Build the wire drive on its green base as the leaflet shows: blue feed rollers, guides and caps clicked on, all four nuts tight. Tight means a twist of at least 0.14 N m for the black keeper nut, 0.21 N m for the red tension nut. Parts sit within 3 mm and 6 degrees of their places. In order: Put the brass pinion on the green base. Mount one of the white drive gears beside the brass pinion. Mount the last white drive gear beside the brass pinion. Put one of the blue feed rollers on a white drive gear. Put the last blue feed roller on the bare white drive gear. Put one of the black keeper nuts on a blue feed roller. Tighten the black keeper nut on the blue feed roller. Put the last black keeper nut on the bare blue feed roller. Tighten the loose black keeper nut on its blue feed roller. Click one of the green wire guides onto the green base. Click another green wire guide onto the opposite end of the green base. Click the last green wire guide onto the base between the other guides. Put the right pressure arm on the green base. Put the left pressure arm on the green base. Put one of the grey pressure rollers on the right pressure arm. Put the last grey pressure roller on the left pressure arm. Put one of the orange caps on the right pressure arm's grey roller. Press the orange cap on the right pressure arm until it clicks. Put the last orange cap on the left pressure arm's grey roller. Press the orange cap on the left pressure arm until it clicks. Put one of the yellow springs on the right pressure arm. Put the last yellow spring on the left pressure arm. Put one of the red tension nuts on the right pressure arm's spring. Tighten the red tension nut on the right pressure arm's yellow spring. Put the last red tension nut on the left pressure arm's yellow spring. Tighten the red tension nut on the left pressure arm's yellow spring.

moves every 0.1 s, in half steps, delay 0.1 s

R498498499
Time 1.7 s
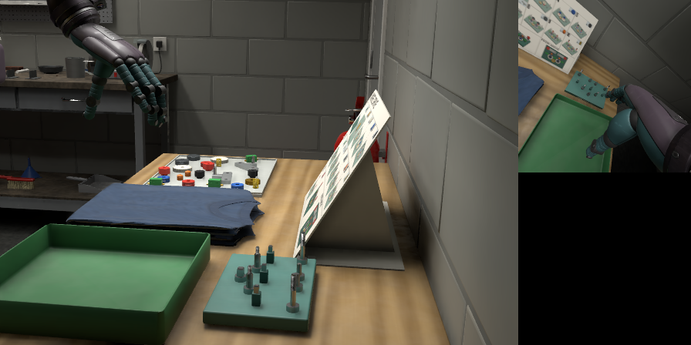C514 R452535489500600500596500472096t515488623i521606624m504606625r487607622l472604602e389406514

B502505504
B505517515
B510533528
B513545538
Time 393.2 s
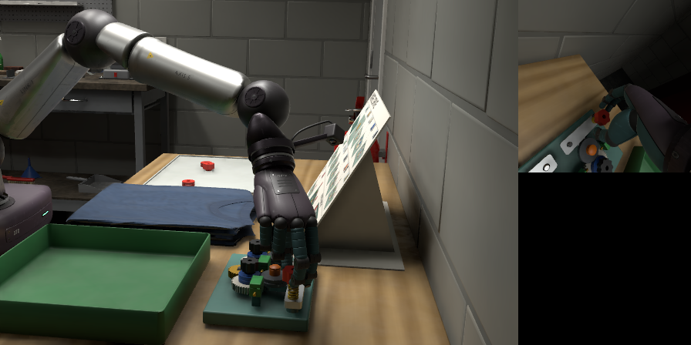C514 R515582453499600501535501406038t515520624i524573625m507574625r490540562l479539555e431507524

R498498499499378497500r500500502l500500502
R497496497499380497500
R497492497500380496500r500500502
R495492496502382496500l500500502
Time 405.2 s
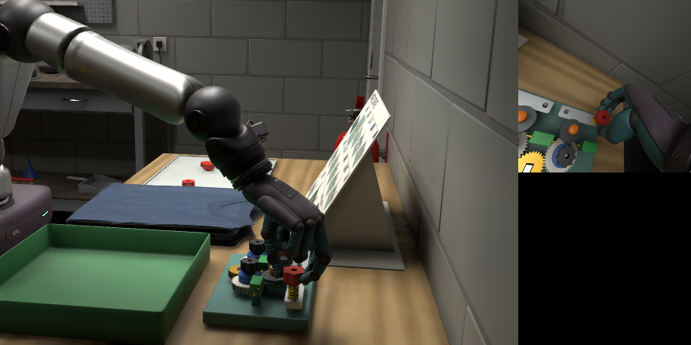C514 R515582453500600501592500460021t512529624i525564625m506566625r490542557l479541552e414505500

R497498501499560502500
R498498499499560502500t509522493r500501499
R498498499497562501500
R498496499498556499500t511522493
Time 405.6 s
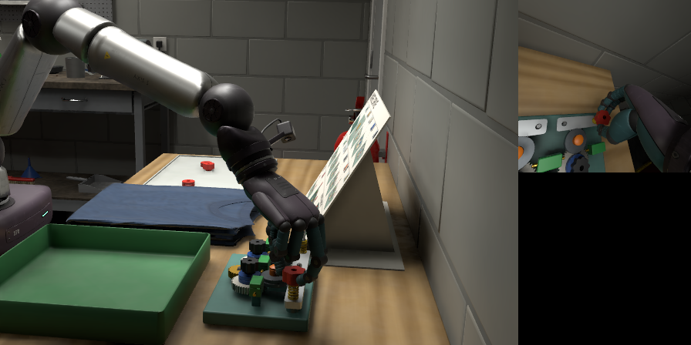C514 R516582453500600501573501431021t511529624i525564625m506567625r490543556l478542551e421502512

R498496499498546499500
R496496498500532500500
Rt513523492
hold
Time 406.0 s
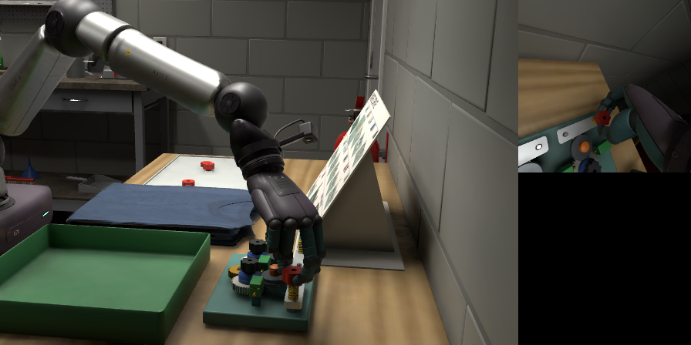C514 R516582453500600500554500416021t510529624i525564625m506567625r490543556l478542551e427504521

hold
R496498498500506500500t515523492i497488496
R496498498500522500500
R496498500500540500500e530522522
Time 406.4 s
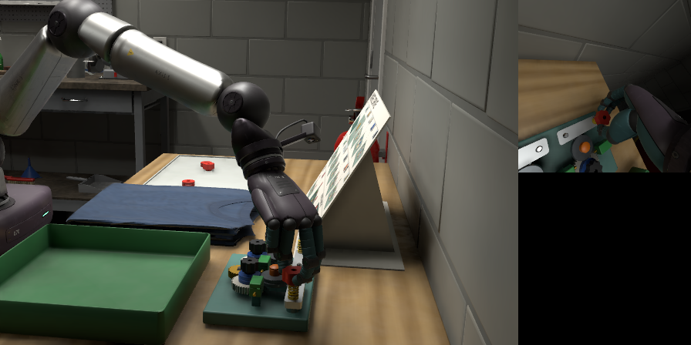C514 R516582453500600500552500414021t511529624i525564625m506567625r490543556l478542551e428504521

R497498501499554502500
R496498498499562502500t515523492i496487496
R496498500499564502500
R494498499500562500500
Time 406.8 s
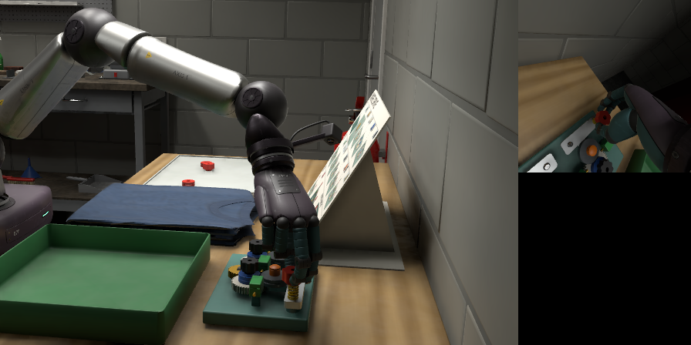C514 R516582453500600500525500403020t519530624i525563625m506568625r490543556l478542551e433508526

R491498500500554500500t500515495i497489496m500486495
R492498503502544501500t490508497i499492497m500489496
R493498506501528503500
Ri499494498
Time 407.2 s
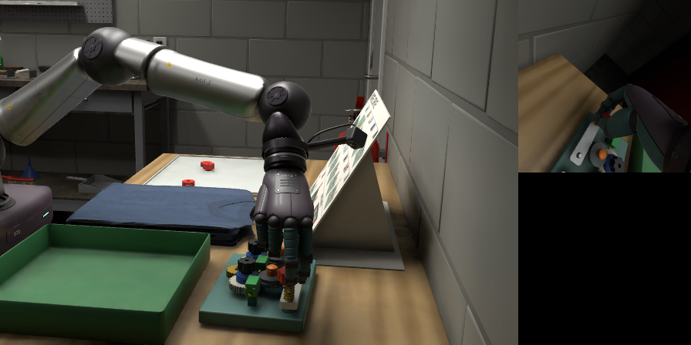C514 R516582452501600500495500400003t527544619i523559624m506566625r490543556l478542551e439516527

Rt492508497i499492497m499486495
hold
hold
hold
R491500505502496501500t494505498i498495498m500487495r500500501l500500501
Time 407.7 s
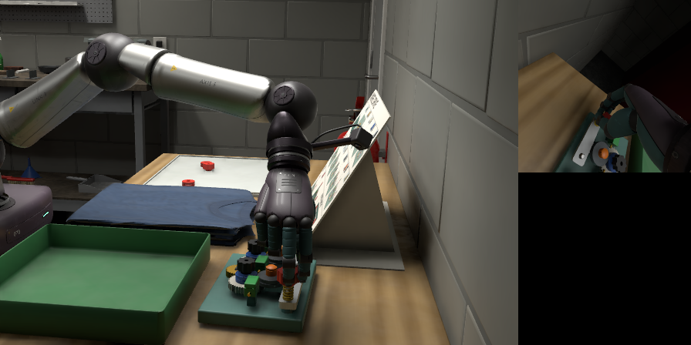C514 R516582452500600499492499400002t526545619i524557623m506567626r490543556l478542551e440518527

R489500504502490501500t492494502i500503501m500494498r500498503l501499503
R489500504502472501500t490480505i500513502m501503500r500499505l501498507
R489500504502450501500t489476505i501516502m500506500r500498505l500499505
R492500503502420501500t488476503i500514501m500507499l500499503
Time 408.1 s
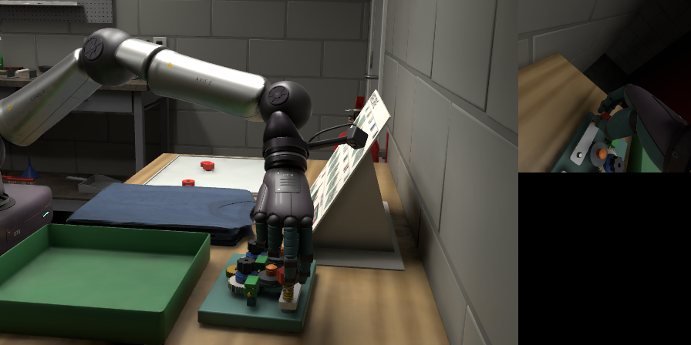C514 R516582452500600500501500400016t524535622i524564625m506569626r490541560l479540555e439516527

R495500502503394499500t490484500i500506500r500500502l500500502
R497502501503378499500t497495500m500502500r500500502
R499500502501372498500t501501500r500500502l500500502
R501498503499374497500t503504500m500499500r500500502
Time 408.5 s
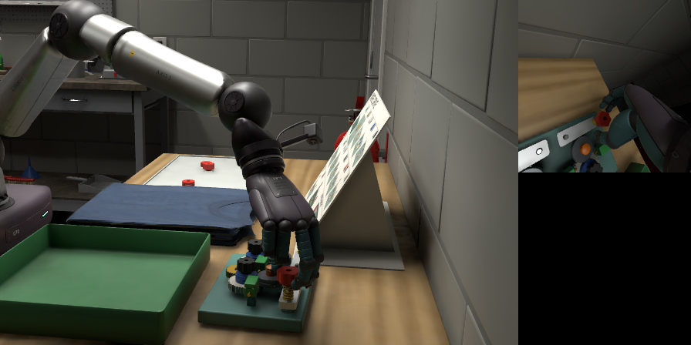C514 R514583452498600501556502417043t512516624i524573625m506574625r490541563l478540558e428505521

R502494501499376497500r500500502
R500492500500386496500t501502500
R499490497502400496500
R498490499502432495500e466548419
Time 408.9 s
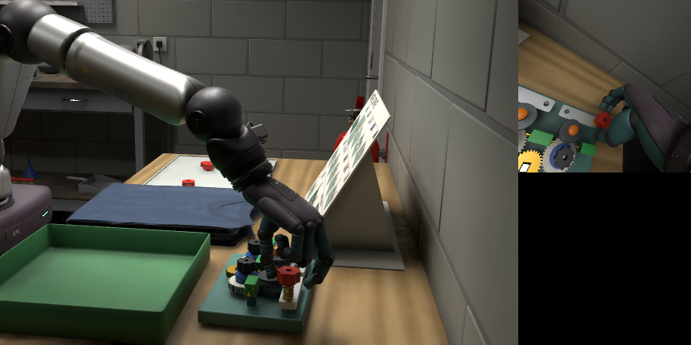C514 R515583452498600500596502472039t515520624i524573625m506574625r490541565l478540559e415505500

hold
hold
R499498502501496498500
hold
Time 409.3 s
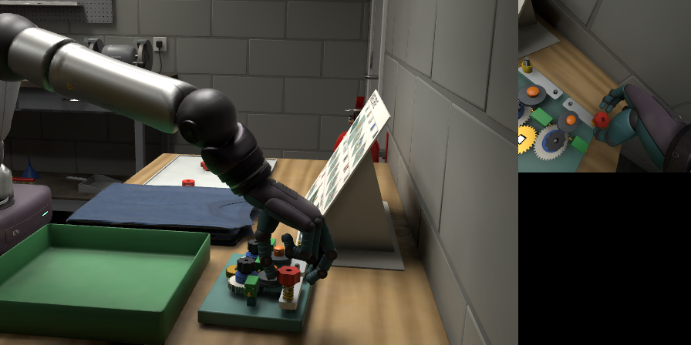C514 R515582452500600500600500494038t515520624i524573625m506574625r490541565l478540559e411511490

hold
hold
R493498501500516500500
R488498501500528500500
R488496503500528500500
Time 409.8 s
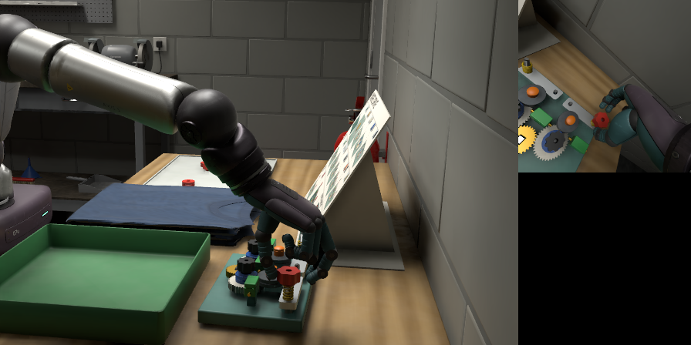C514 R515582452500600500600500493038t515520624i524573625m506574625r490541565l478540559e411511490

hold
hold
hold
hold
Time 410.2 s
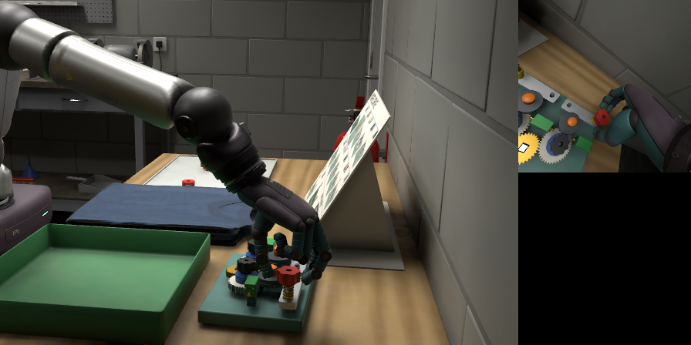C514 R513582452500600500598500481038t515520624i524573625m506574625r490541565l478540559e410507494

R499498502t500504500i500495500m500496500
hold
Rt500504500i500495500m500496500
Rt500504500i500495500m500496500
Rt500504500i500495500m500496500
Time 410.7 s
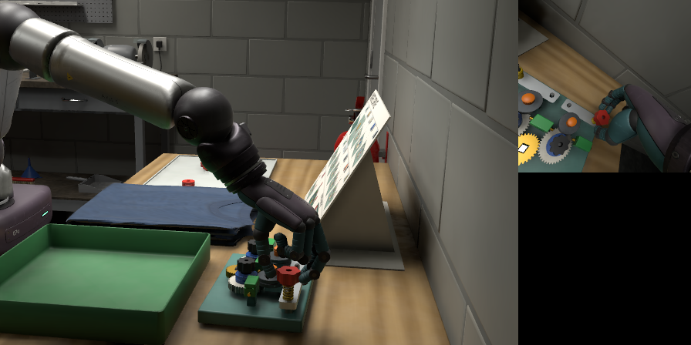C514 R514582452500600500598500481031t515524624i524569625m506570625r490541565l478540559e410507494

Rt500504500i500495500m500496500
Rt500504500i499500500m500501500
Rt500508498i499495499m500497499
Rt501516495i499491497m500492497r500500497l501500498
Rt502523492i498486496m500488496
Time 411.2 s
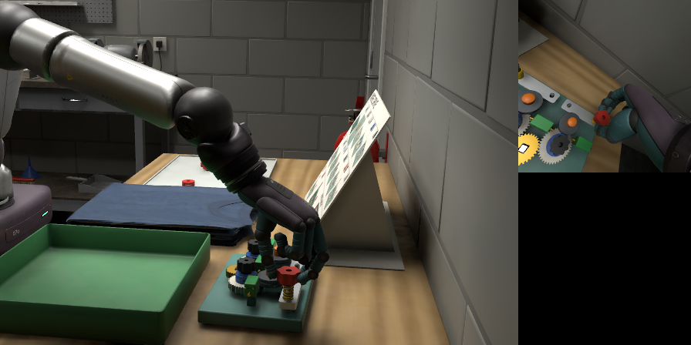C514 R514582452500600500598500481024t515528624i524566626m506568625r490541565l478540559e410507494

R497498501500504500500i498487496r500500497l501501497
R499498502500522500500t502523493i498486496m500488496r500500497
R499498502498542499500l501500498
R499498502498558499500r500500497l500500498
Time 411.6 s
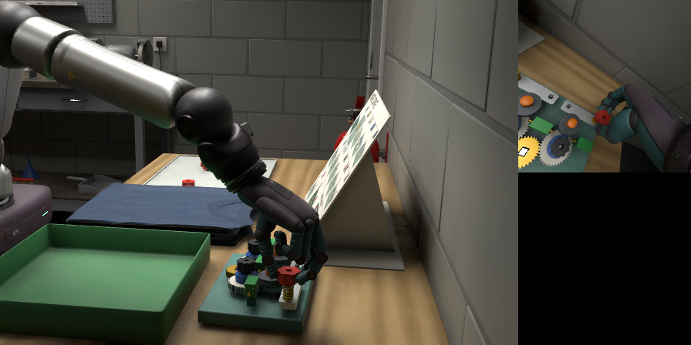C514 R514582452500600501597500475022t514528624i524565625m506566625r490541561l479540556e411507495

R497498501498564499500
R498498499500556500500t507523492i497489496r500501497l500500498
R496496498500544500500
R496496498500528500500t512523493m499487495r500501498l500501498
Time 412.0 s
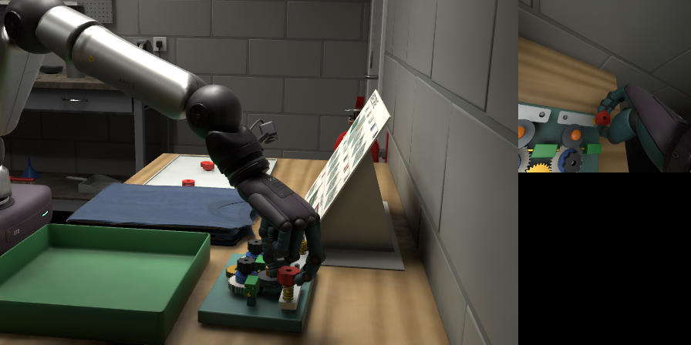C514 R514582453500600500583500445021t508529623i525563625m507567625r490541558l479540554e416502506

Rt514523493r499501498l500501498
R495496496t516523493
Rt517524492r500501499l500501499
hold
Rt518524492r500501499
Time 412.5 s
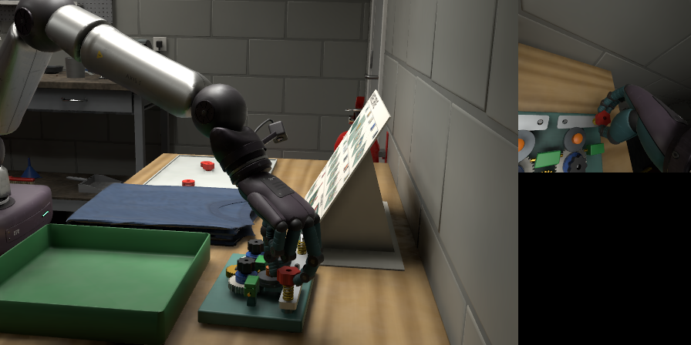C514 R514582453500600500578500438021t507529623i525563625m507567625r490542556l478541551e419501511

R496498498499498502500t509512497i498494498m499493497
R499498502500488500500t496500500i500498500m500501501r500499500
R499494502500484500500t496498500i501500500m500503501
R497488501t497496499i500502499m501505500
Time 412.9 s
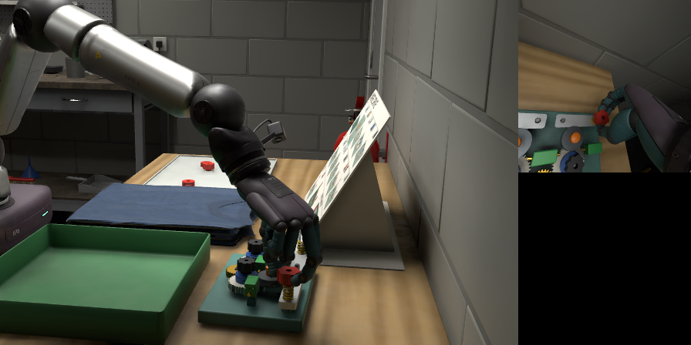C514 R514582452500600500580500439023t510528624i524565625m506566625r490543556l478542551e418501510

R497478507500494500500t501492499i500508499m500510499r500499502l500499501
R494462519t505493500i499509499m500506499r500499503l501498505
R491452540t506495501i499507501r500499507l500499503
R487450569t505499501i499502501l501498505
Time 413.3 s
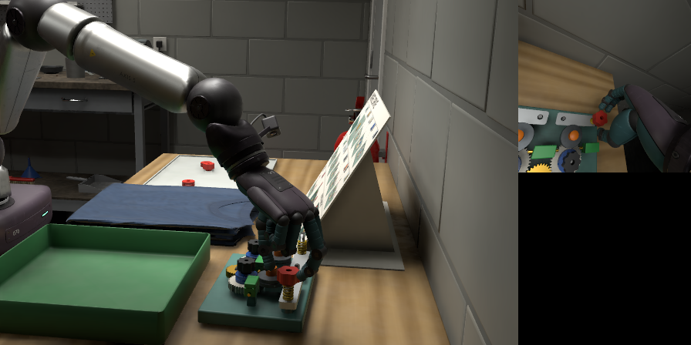C514 R513579453500600500583500444037t509521623i525572625m507575625r490541558l478541553e416500509

R480456598500502500500l500499504
R475462629t502500500r500500502
R472468647t501500500r500500502l500500502
R470476657500502500500t501500500r500500502
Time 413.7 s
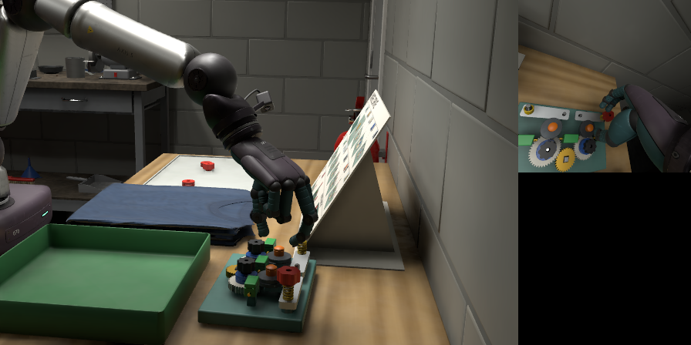C514 R511572467500600500582500443040t514520624i524574626m507575625r490540563l478539558e411492519

R468484661r500500502l501500501
R470490662499502502500
R470494662499502502500
R470498662
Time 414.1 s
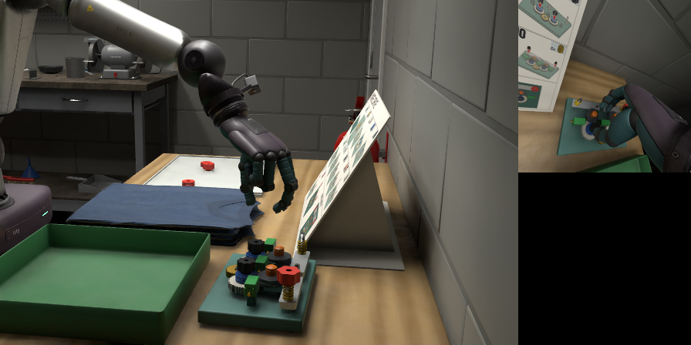C514 R506568494501600500582499442040t515520624i524574626m507575625r490540566l479539559e404484535

R467500663502504501500e458482556
R468502661
R468504661
R468504661500502500500
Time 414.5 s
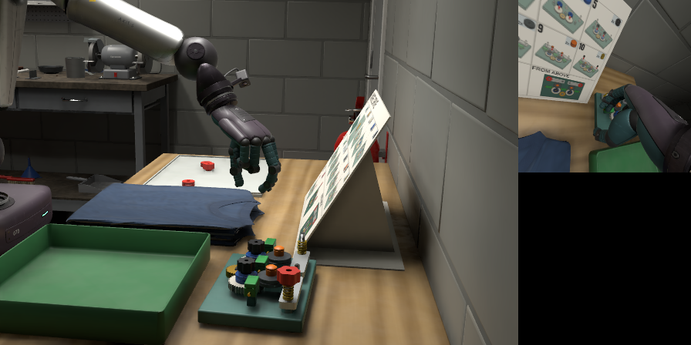C514 R501569522500600500581500441040t515520624i524574626m507575625r490540566l479539559e396480546

R468506661
R468508661500502500500
R469510659
R471512660502502501500
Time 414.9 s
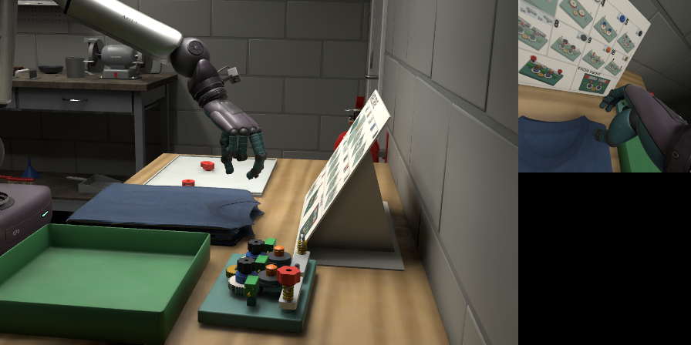C514 R495570549500600500580499440040t515520624i524574626m507575625r490540566l479539559e392479552

R470512662502504501500
R468512661
R468512661
R467514658500502500500
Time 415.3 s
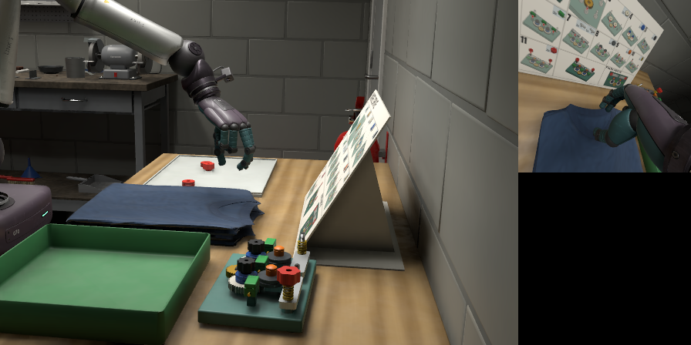C514 R490572576500600500579500439040t515520624i524574626m507575625r490540566l479539559e394480560

R468516661
R469518659500502500500
R468518661500502500500
R469520659
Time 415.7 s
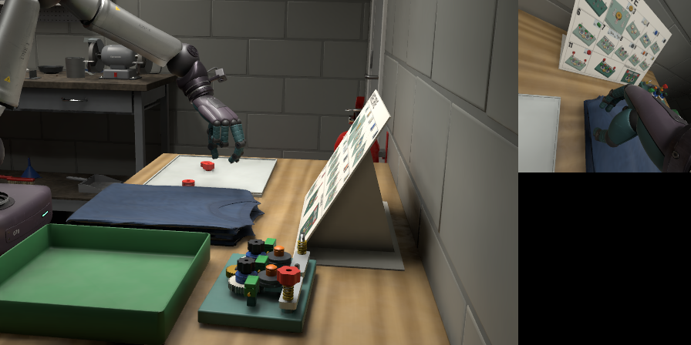C514 R485575604500600500578500438040t515520624i524574626m507575625r490540566l479539559e398484570

R469520659502502501500
R469522659502502501500
R467524658
R467526658500502500500e527580597
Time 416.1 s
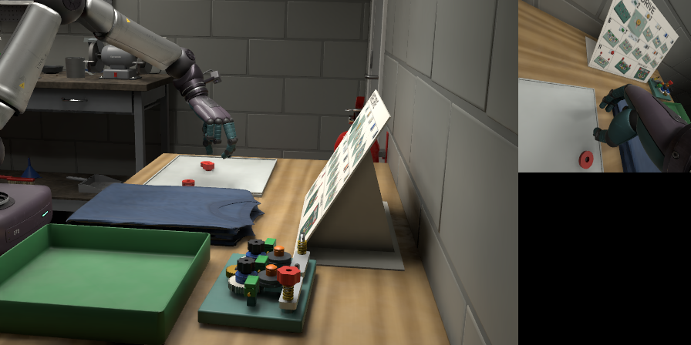C514 R480578631500600500577500437040t515520624i524574626m507575625r490540566l479539559e403492584

R468528650
R471528638500502500500
R476528618
R478528598503502499500
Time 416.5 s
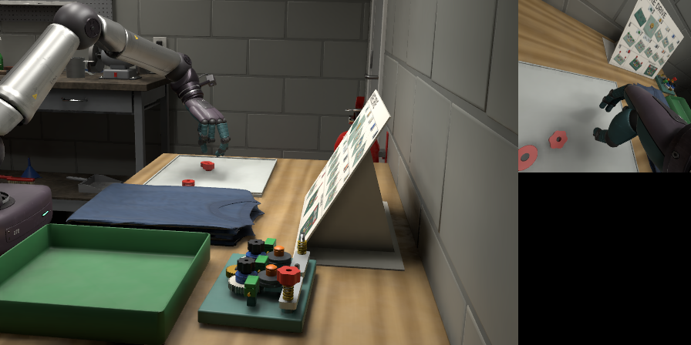C514 R475583657500600499577500436040t515520624i524574626m507575625r490540566l479539559e406506601

R484526571
R489524545
R493518525
R497514512
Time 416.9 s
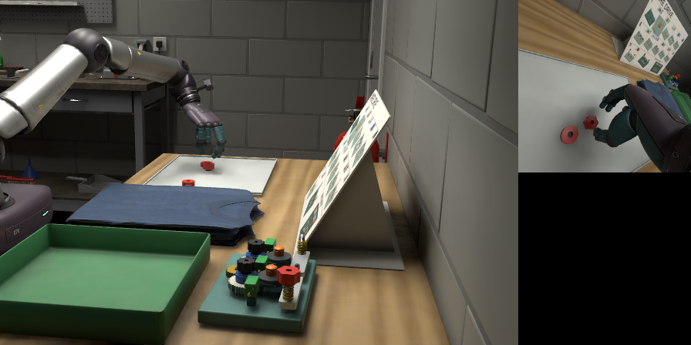C514 R472588671500600500576500435040t515520624i524574626m507575625r490540566l479539559e407519611

R498508504
hold
hold
hold
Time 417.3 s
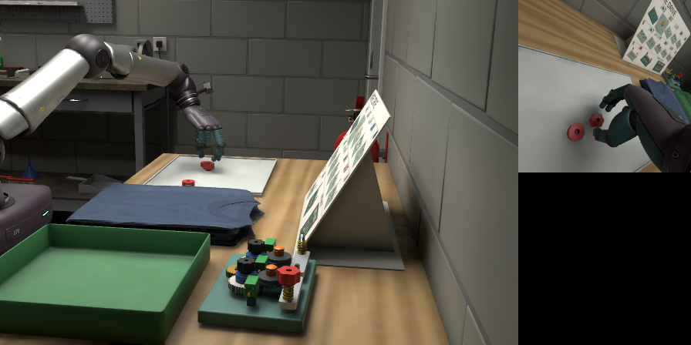C514 R472590673500600500576500435040t515520624i524574626m507575625r490540566l479539559e407521612

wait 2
R497498497
R496498494
hold
R498498495
hold
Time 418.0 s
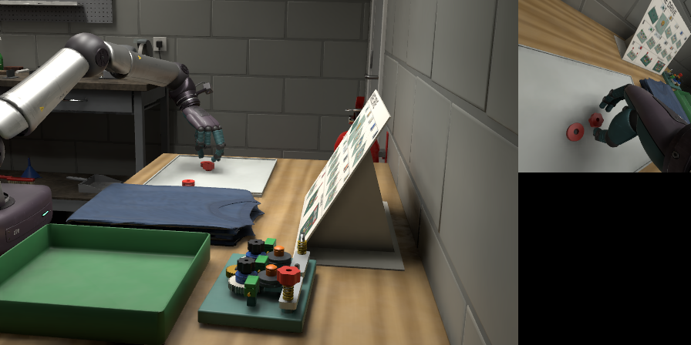C514 R472590672500600500576500435040t515520624i524574626m507575625r490540566l479539559e407520612

hold
R498508499
R496518498
R496526498
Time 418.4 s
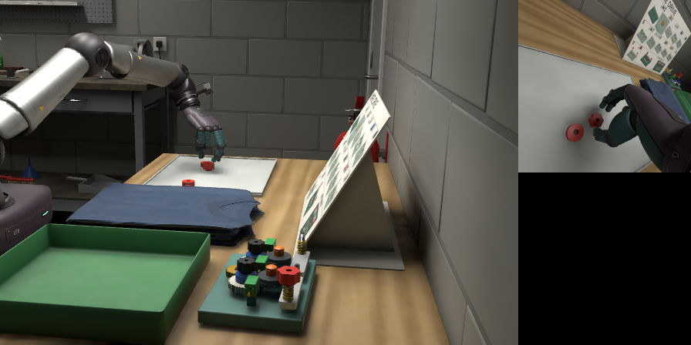C514 R472591672500600500576500435040t515520624i524574626m507575625r490540566l479539559e407520612

R496526498500498500500
R498522499
R499516497
hold
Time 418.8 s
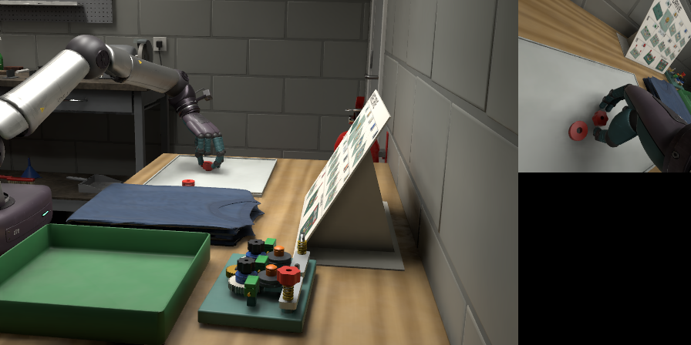C514 R472595672500600500576500436040t515520624i524574626m507575625r490540566l479539559e407521612

hold
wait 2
Rt500505500i500494500m500496500
hold
Ri500494500m500496500
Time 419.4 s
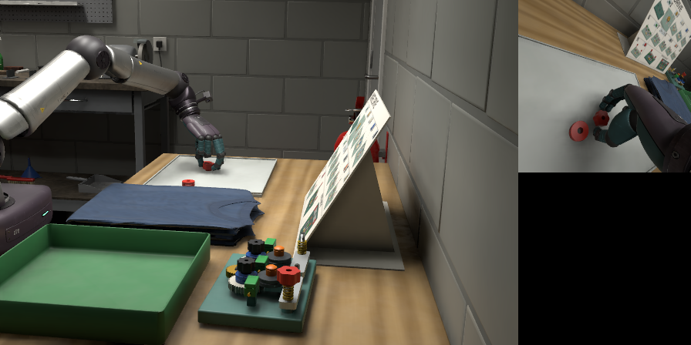C514 R472596672500600500577500436038t515520624i524573626m507574625r490540566l479539559e407522612

Rt500504500i500494500m500496500
Rt500504500i500494500m500496500
Ri500494500m500496500
Rt500499500i500499499m500496500
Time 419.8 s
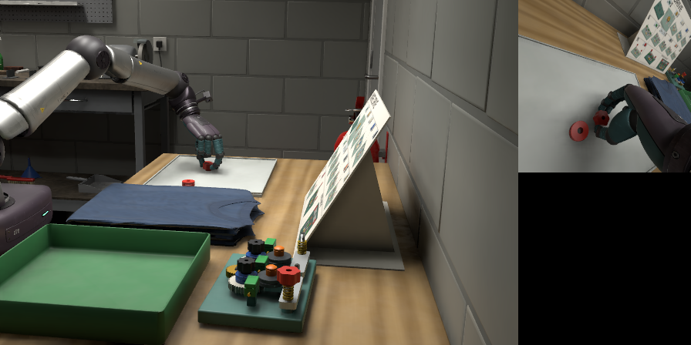C514 R472596672500600500577500436027t515525624i524566626m507568625r490540566l479539559e407522612

Rm500496500
Rm500495500
Rt501507499i499496500m499500500
Rt501512498i499493499m499499499r500500497l500500498
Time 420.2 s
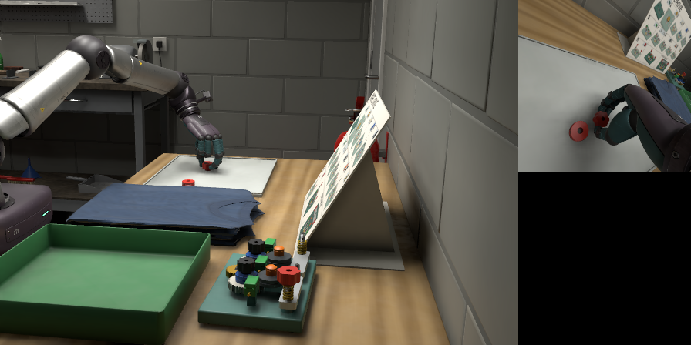C514 R472596672500600500577500436027t515523625i524565625m507565625r490540566l479539559e407522612

Rt501509498i499495499m500500499
R497494497t500509499m500498499l500500497
R497486497t501509498i499494499m500497499r500500497
R500476485500498500500t501510498l501501498
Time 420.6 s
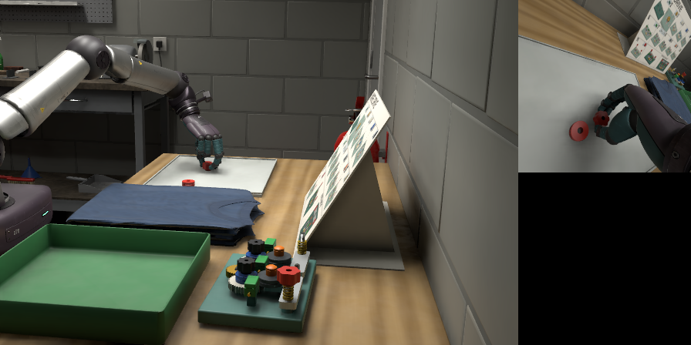C514 R472596672500600500577500436024t515526624i524564626m506566625r490540563l479539557e407522612

R505468465500492500500i499493498r500500497l501501498
R508466438500486500500m500496499r500500497l501501498
R511466411500480500500l500500498
R516466385500476500500i499493498m500496498r500501497l500500498e490398408
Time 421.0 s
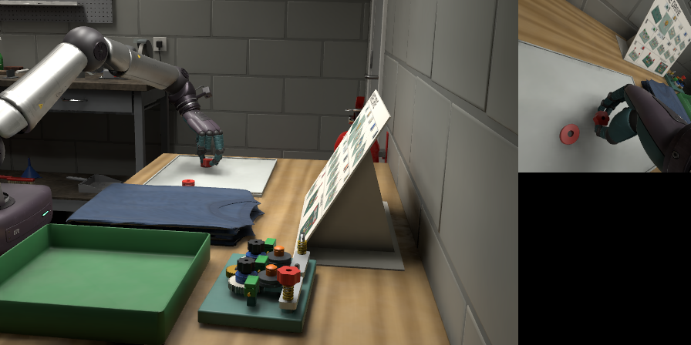C514 R473592668500600500579500439024t514526624i524564626m506565625r491540560l479540555e407515608

R521466365500470500500t501511497l500500498e487396391
R525468349500466500500t501513497i499492498m500496498e482400383
R526470343500464500500r499501499l500501499e476412382
R527472341500464500500t502513497m500495499r499501499l500501499e472424385
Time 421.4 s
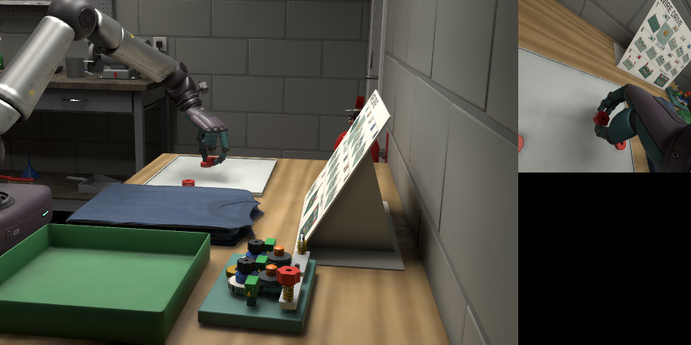C514 R477586647500600500588500452023t514526624i524564626m506565625r491541557l479540552e405497591

R529474342500464500500
R531476341498466499500r500501499l500501499
R533478342498466499500
R533478342500466500500
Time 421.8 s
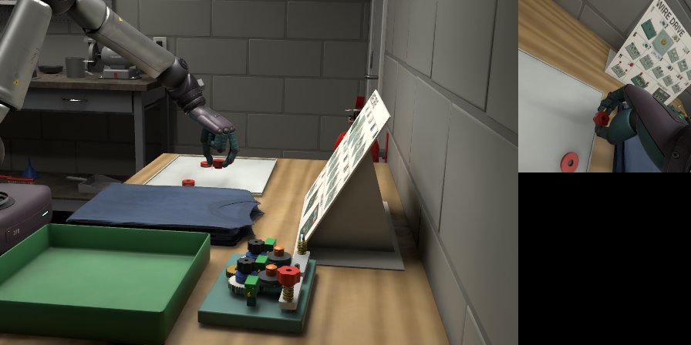C514 R482582620500600500596500472023t514526624i524564626m506565625r490542556l478541551e400486572

R535480343501466498500
R538480342501466498500
R539482342501466498500
R540482345500466500500
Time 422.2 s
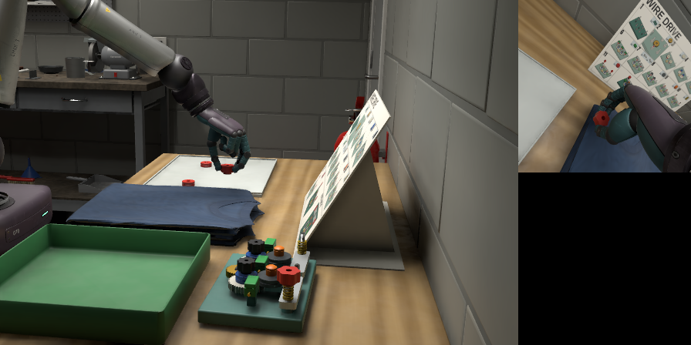C514 R489579594500600500600500492023t514526624i524564626m506565625r490542556l478542551e395480557

R541482348500466500500
R541484350498466499500e511506415
R543484349499466497500i498491497r500501500e517512411
R545486345501466498500
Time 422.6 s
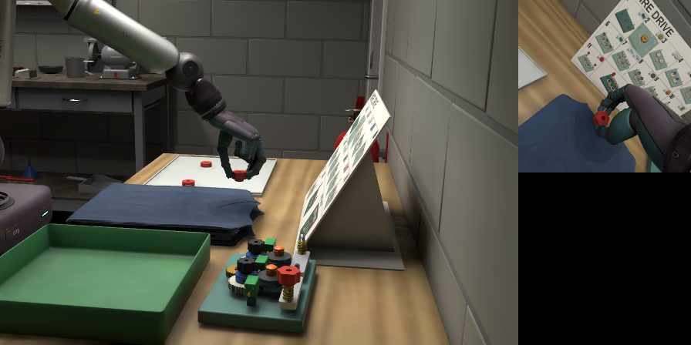C514 R496577569499600500599501511023t514526624i524564626m506565625r490542556l478542551e395480543

R546488343501466498500
R548490342500466500500
R548490342500466500500
R550492343500466500500
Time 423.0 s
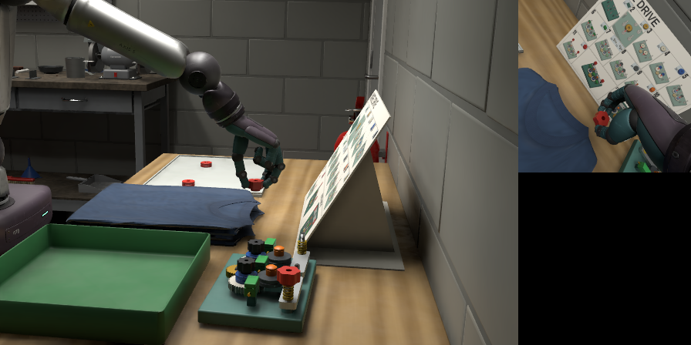C514 R504575543500600500595500530023t514526624i524563625m506565625r490543556l478542551e400484525

R551494345501466498500
R550496349501468498500
R547500361501470498500
R541504378500474500500
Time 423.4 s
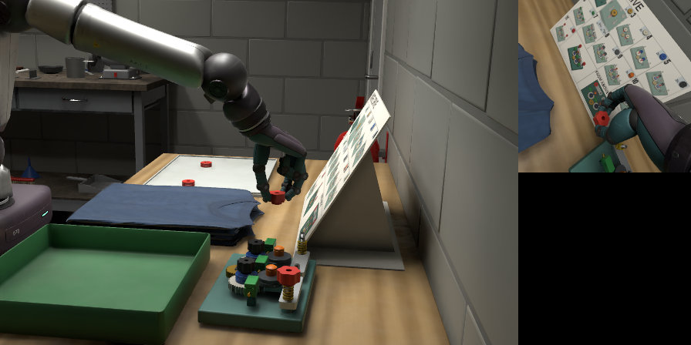C514 R514574517500600500587500548023t514526624i524563625m506565625r490543556l478542551e407496506

R536508400500478500500
R528512423498484499500
R518516449498490499500
R509516469498494499500
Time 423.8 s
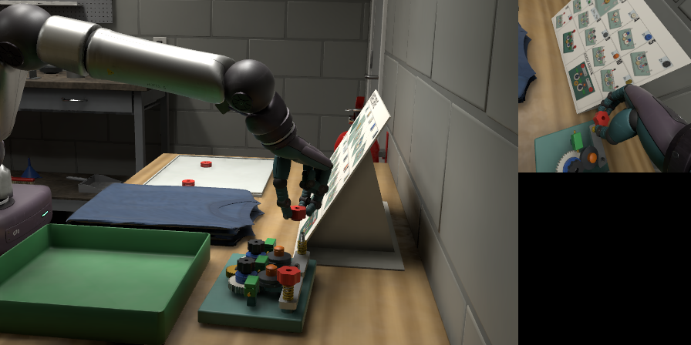C514 R520575499500600500580500560023t514526624i524563625m506565625r490543556l478542551e415509496

R504514486
hold
hold
hold
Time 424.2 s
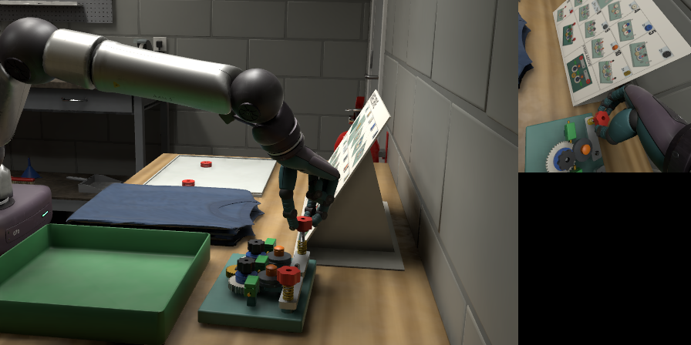C514 R522578494500600500578500562023t514526624i524563625m506565625r490543556l478542551e418513495

R497500501
hold
hold
R498500504
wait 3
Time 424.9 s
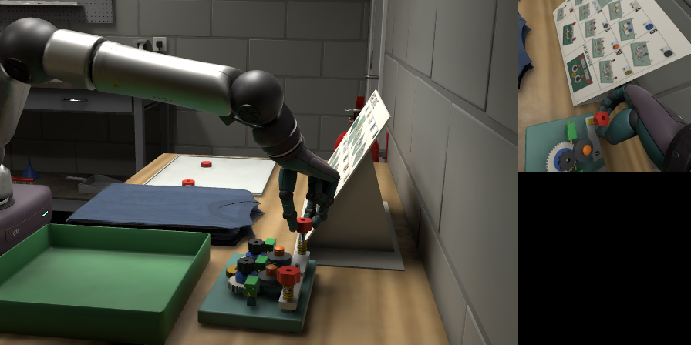C514 R522578495500600500578500562023t514526624i524563625m506565625r490543556l478542551e418513495

R498498504
R498498505
R498500505
R498504504
R499508502
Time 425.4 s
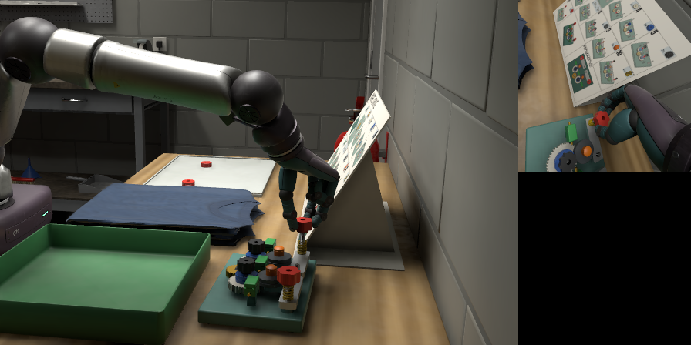C514 R522578495500600500578500562023t514526624i524563625m506565625r490543556l478542551e417512495

R498510499
hold
hold
hold
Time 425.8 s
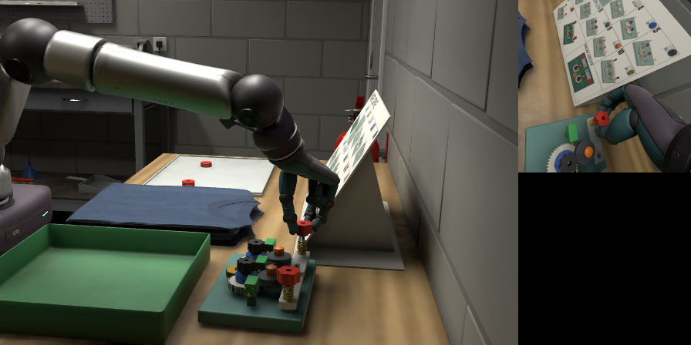C514 R522580495500600500578500562023t514526624i524563625m506565625r490543556l478542551e418513495

Rt503513497i498491497m500496498
hold
hold
R499502502
